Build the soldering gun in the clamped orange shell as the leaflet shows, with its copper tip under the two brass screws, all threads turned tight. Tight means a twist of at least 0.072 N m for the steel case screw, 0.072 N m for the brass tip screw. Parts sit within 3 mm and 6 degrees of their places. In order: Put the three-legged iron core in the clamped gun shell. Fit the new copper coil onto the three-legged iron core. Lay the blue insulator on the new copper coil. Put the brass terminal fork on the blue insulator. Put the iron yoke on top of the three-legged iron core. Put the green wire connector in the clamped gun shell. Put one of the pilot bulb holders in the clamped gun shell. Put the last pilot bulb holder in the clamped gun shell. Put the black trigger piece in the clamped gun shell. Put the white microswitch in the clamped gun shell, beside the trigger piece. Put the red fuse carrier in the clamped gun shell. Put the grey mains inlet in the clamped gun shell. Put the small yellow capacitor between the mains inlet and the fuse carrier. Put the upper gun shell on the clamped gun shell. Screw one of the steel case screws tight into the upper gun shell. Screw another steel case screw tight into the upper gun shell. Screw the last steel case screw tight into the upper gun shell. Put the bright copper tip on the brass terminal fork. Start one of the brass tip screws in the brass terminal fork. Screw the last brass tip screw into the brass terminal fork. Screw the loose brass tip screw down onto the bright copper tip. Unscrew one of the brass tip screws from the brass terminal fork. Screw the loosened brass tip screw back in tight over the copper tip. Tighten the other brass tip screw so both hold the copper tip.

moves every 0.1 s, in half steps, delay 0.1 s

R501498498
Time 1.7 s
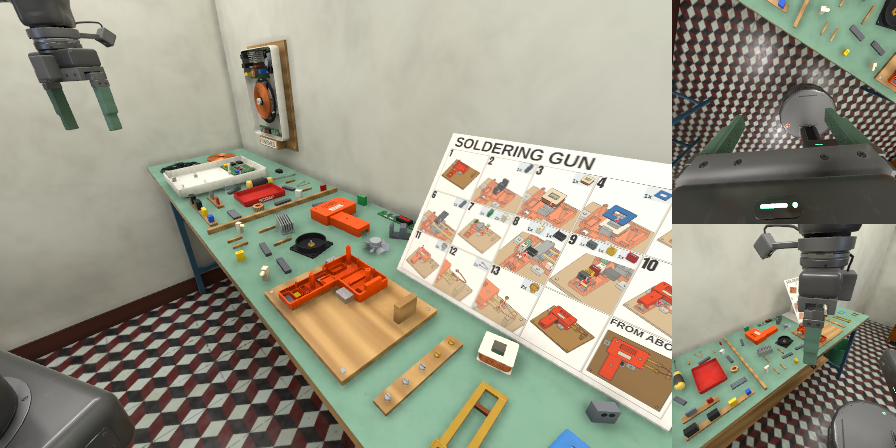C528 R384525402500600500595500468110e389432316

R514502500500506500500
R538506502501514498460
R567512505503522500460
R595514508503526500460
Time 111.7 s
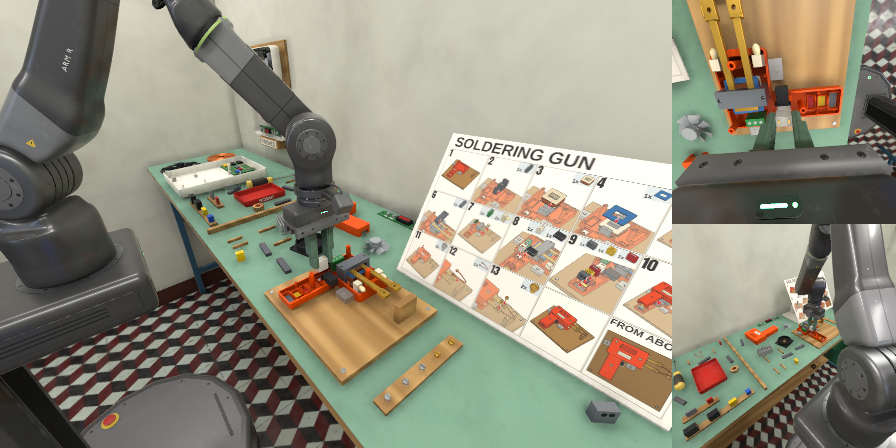C528 R490588372500600500421500439021e438453381

hold
hold
R496502502
R495506504
R497518505
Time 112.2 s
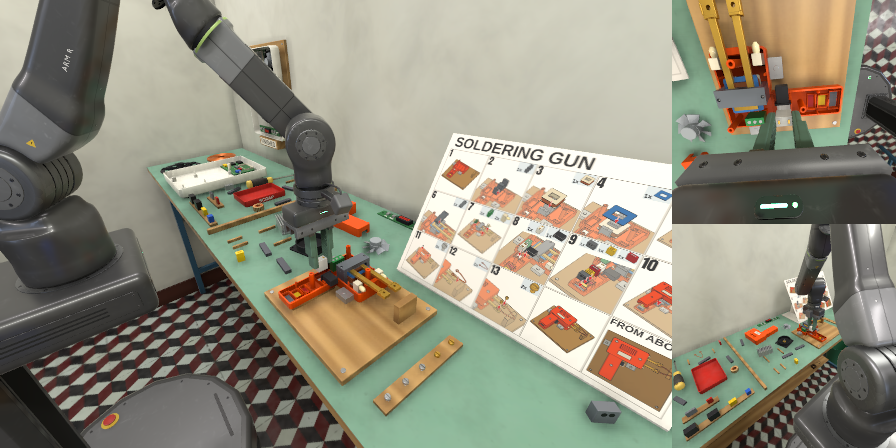C528 R489589373500600500421500439021e438454382

R499526502
R497524500
R497516500
R497512500
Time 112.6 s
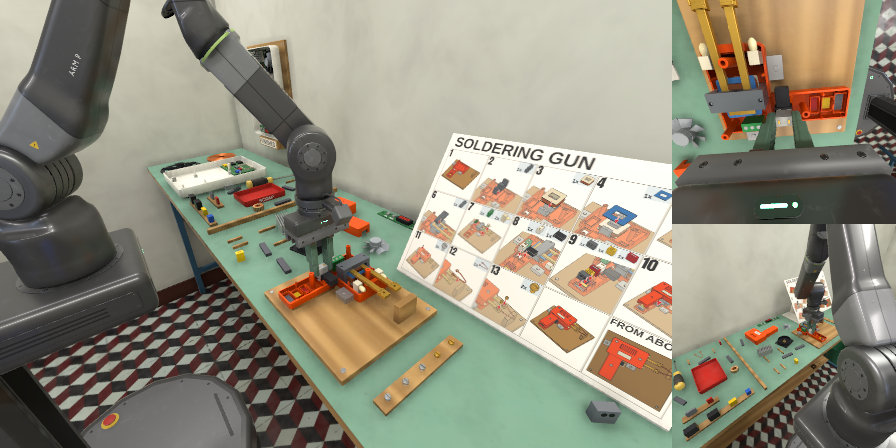C528 R490594373500600500421500439021e442457383

R497510500
hold
R497500500
hold
hold
R497500500500500500510
R497500500500500500505
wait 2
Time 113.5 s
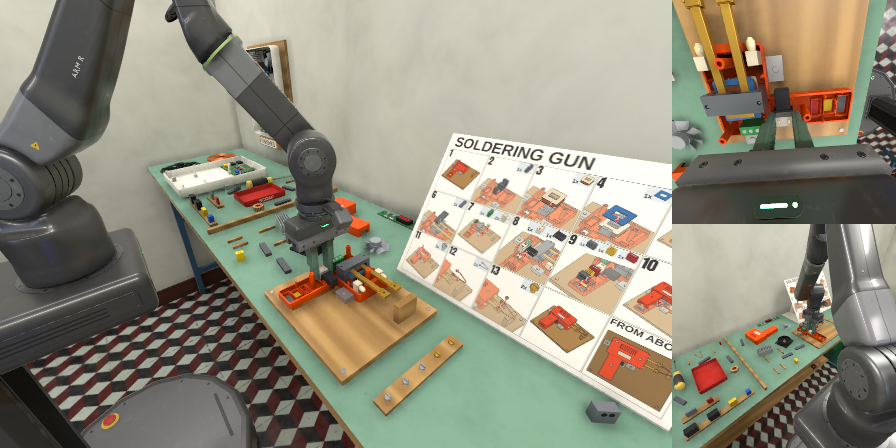C528 R490595373500600500421500439021e443457383

hold
hold
hold
hold
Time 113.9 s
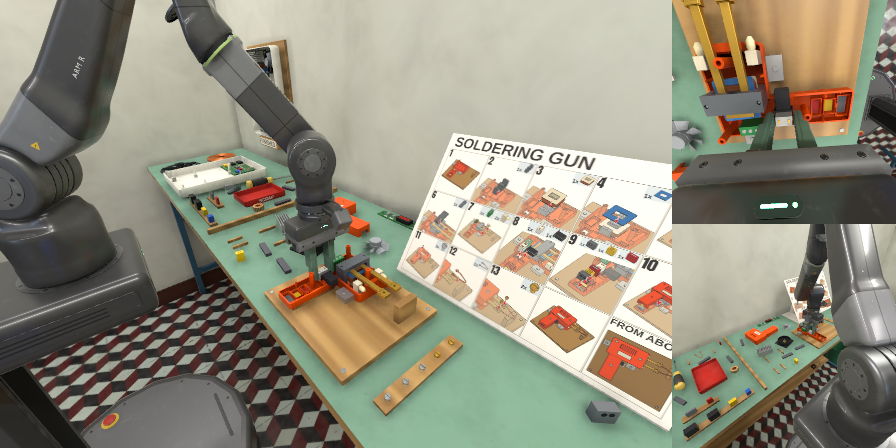C528 R490596373500600500421500439026e443458383

R497488500
R497478500
R497462500
R497452505500496500510
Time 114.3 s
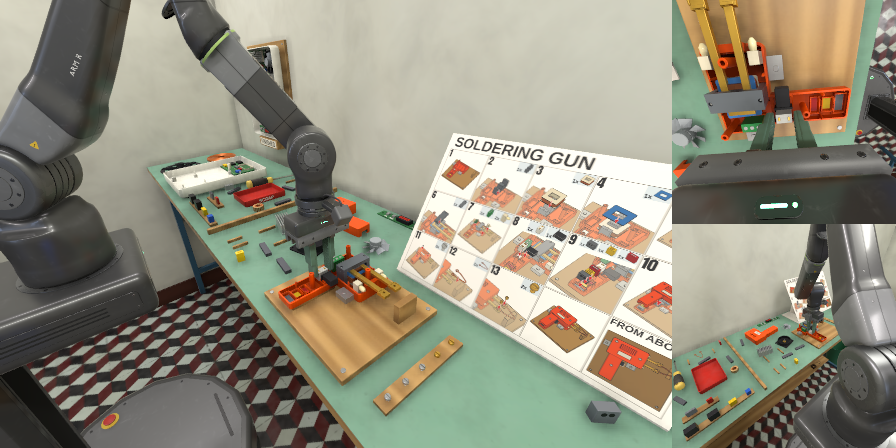C528 R490592373500600500421500439026e440455382

R497454529500476500500
R498462559500454500500
R495476594500434500500
R495486619500420500500
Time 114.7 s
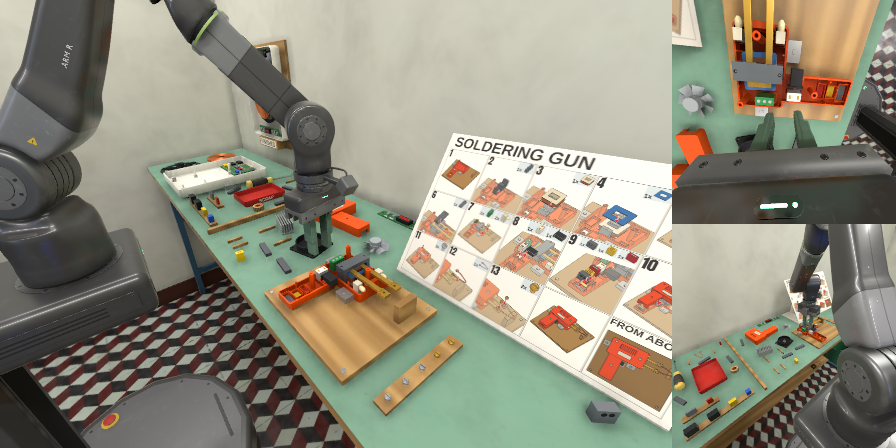C528 R489584385500600500443500418036e434451388

R494494630500414500500
R496498631502414501500
R494500630502416501500
R494498630503416500500
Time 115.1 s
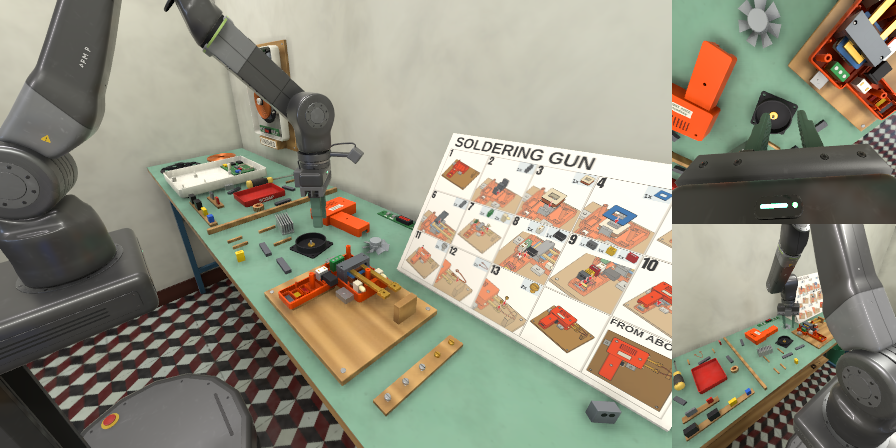C528 R488583413500600499502499400036e431453402

R494498630503414500500
R494498630500414500500
R497500630500416500500
R497498630502416501500
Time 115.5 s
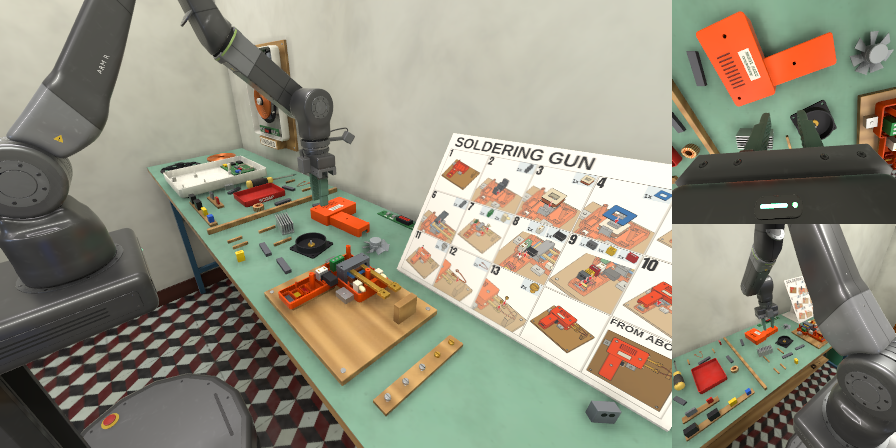C528 R487583441500600499561499421036e428457416

R495498629502414501500
R495498629501414498500
R495500629501416498500
R495500629502416501500
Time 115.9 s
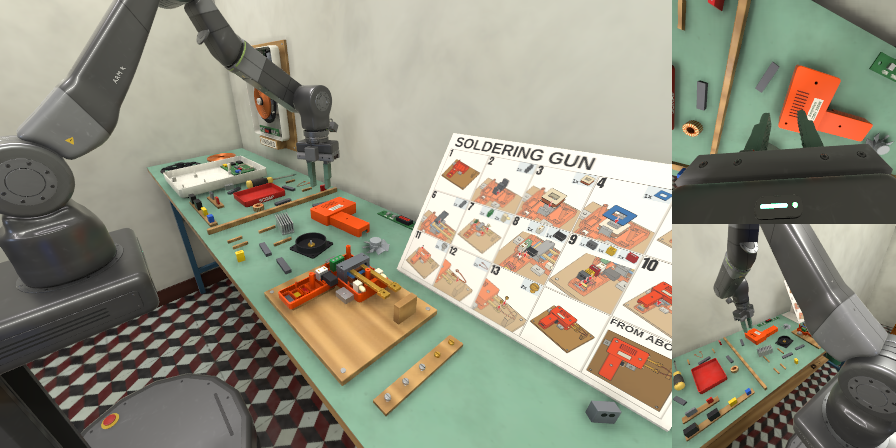C528 R486583469500600499596500472036e426465430

R497500630502414501500
R495502629500414500500
R495512619501414498500
R495522604503418500500
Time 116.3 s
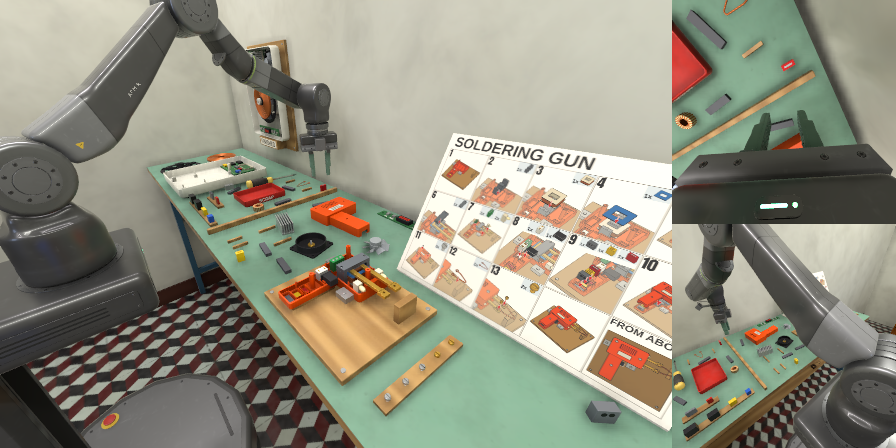C528 R484584496500600499594500534036e425478444

R499530570502428501500
R501532537500440500500
R499520512501464498500
R499504502503488500500
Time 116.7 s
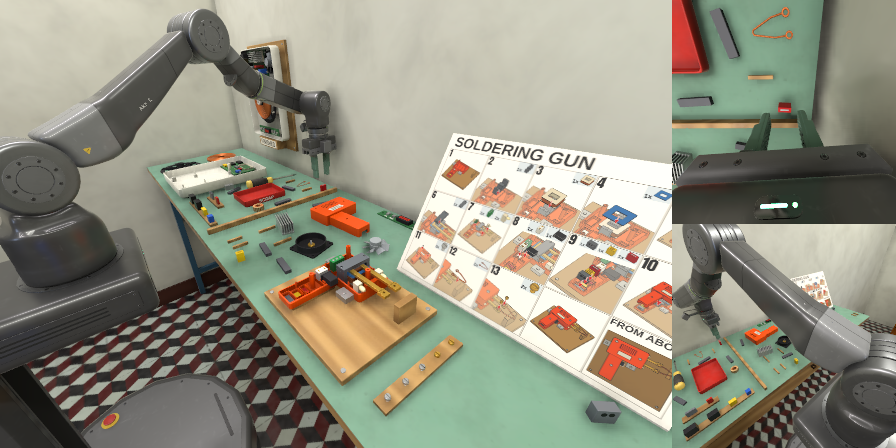C528 R484591507500600499571501570036e425487450

R500498497
hold
hold
hold
R501498496
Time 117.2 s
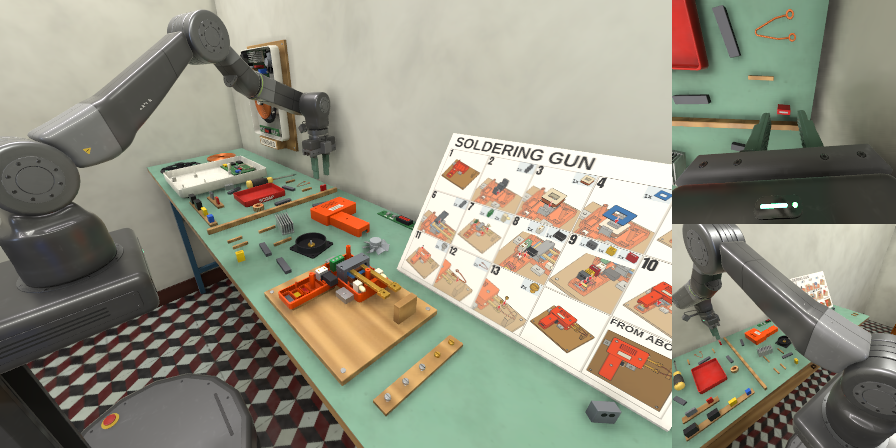C528 R484591507500600500571500571036e425487450

hold
R501498496
hold
hold
hold
